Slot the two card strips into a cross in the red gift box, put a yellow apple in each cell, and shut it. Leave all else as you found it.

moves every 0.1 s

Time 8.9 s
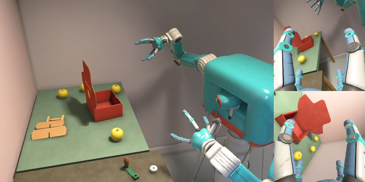C527 R508603577412530462453464581126t500427623i572500623m500572623r428500623e575637645 L550636443466507594589469534126t500573623i573500623m500427623r427500623e623678399

R501499500 L501499500
R501497500 L501497500
R501494500e498498499 L501494500e502493497
R501489501e497495498 L500489500e503487495
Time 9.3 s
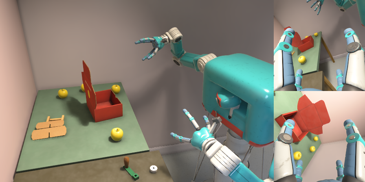C527 R508601577412530462453464581126t500427623i572500623m500572623r428500623e575636645 L550635443466507594589469534126t500573623i573500623m500427623r427500623e623677399

R501484501e497491498 L501484501e504482496
R501481500e498486498 L501480501e504478497
R501477500e498481499 L501477500e504475497
R501474500e497478499 L500474500e502473496
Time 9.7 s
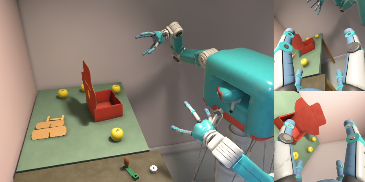C527 R508594577412529462453464581126t500427623i572500623m500572623r428500623e573630644 L550627443466507594589469534126t500573623i573500623m500427623r427500623e624668397

R500472501e496476499 L500472500e501473495
R500475501e498478499 L501474500500500501500e501475497
R501478500e500480500 L501478500e502477499
R501478500e500481500 L501479500e502477499
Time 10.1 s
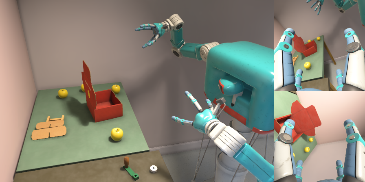C527 R508582577412530462453464581126t500427623i572500623m500572623r428500623e572620644 L550615443466507594589470534126t500573623i573500623m500427623r427500623e625657396

R501477500e499480499 L500478500e502477499
R500477500e499480499 L500477500e501477499
R500479500e500481500 L501478501e502478499
R501480500e501482500 L501480501e502479499
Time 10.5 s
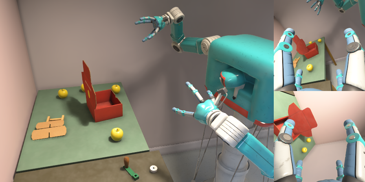C527 R508573577412530462453464581126t500427623i572500623m500572623r428500623e572611644 L550606443466507594589470534126t500573623i573500623m500427623r427500623e626647395

R501479500e500481500 L500479500e501478499
R501478500e500481499 L500479500e501478499
R500478500e500480499 L501478500e501478499
R500479500e500481499 L501479500e501479500
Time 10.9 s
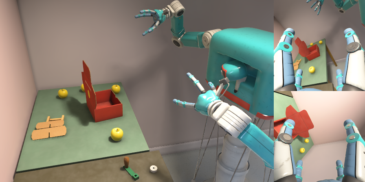C527 R508564577412530462453464581126t500427623i572500623m500572623r428500623e572602644 L550597443466507594589470534126t500573623i573500623m500427623r427500623e626637395

R501478500e500481499 L501478500e501478499
R501478500e500481499 L500478501e501477499
R500478500e500481499 L500478500e501477499
R500479501e500481500 L501479500e502478499
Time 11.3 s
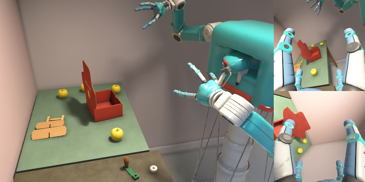C527 R508555577412530462453464581126t500427623i572500623m500572623r428500623e571593643 L550588443466507594589470534126t500573623i573500623m500427623r427500623e627627394

R501478501e500481500 L501479500e501478499
R501478500e500480499 L501478500e501478499
R500478500e499480499 L500477500e501477499
R500478500e499480499 L500477500e501477498
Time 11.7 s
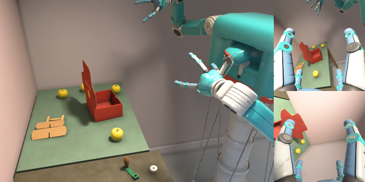C527 R508546577412530462453464581126t500427623i572500623m500572623r428500623e571585643 L550579443466507594589470534126t500573623i573500623m500427623r427500623e627617394

R501479500e499481499 L501479501e501478498
R501480500e500483499 L501481501e502480499
R501484500e501486499 L501484500e503481500
R501488500e502491499 L501488500500500499500e503485500
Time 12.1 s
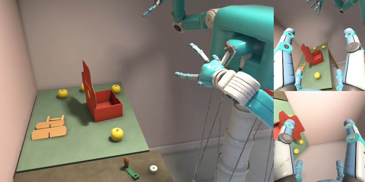C527 R508539577412530462453465581126t500427623i572500623m500572623r428500623e571577643 L550572443466507594589470534126t500573623i573500623m500427623r427500623e628608393

R500493501e501496499 L501493500e502491499
Re499500499
L500498500
R501498500
